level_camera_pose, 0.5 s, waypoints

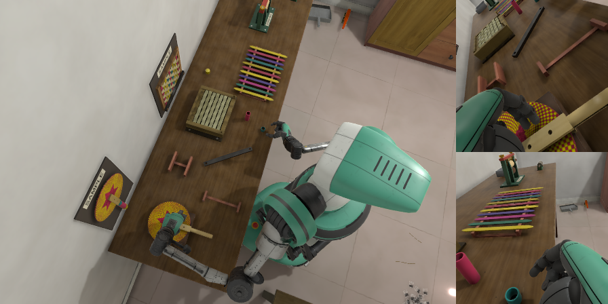R 290 1365 627, -64 70 32, 45 0 89, 30, tips 15 16 125, 15 78 125, 6 43 74, -10 40 66, -21 39 60. L -143 1343 145, 0 100 -1, -33 -1 -94, 41, tips 15 -19 125, 24 -74 125, 6 -76 125, -10 -40 64, -22 -39 58. Base. Camera 1413, 5 94 34, 100 -5 0
R573841407436570532545500589030t500500500i500500500m500500500r500500500l500500500 L464836286500600499467499406041t500500500i500500500m500500500r500500500l500500500 B500500500

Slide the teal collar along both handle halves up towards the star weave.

Ri500499500 L470819272500600499467499406040m500501500r500500502l500500502
